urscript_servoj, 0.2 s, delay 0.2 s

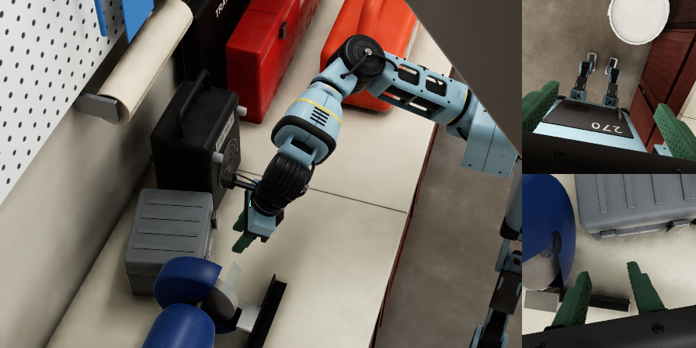R joints 1 118 3 84 -87 74 -107, 421 -682 186, 12 -42 -90, -95 -32 2, 42. L joints 139 9 -72 91 -53 109 -86, 299 -12 369, 0 0 -100, 0 -100 0, 110. Torso joints 489. Camera 1367 -293 1533, -62 -22 -75, -33 94 -1
servoj([0.0138, 2.0514, 0.0449, 1.4677, -1.5200, 1.2852, -1.8732]) # right
rq_move(157) # right
servoj([2.4336, 0.1517, -1.2624, 1.5824, -0.9216, 1.8996, -1.5005]) # left
rq_move(0) # left
set_torso([0.489])

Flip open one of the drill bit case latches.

servoj([-0.0909, 2.0535, 0.0617, 1.4085, -1.5451, 1.2210, -1.7880]) # right
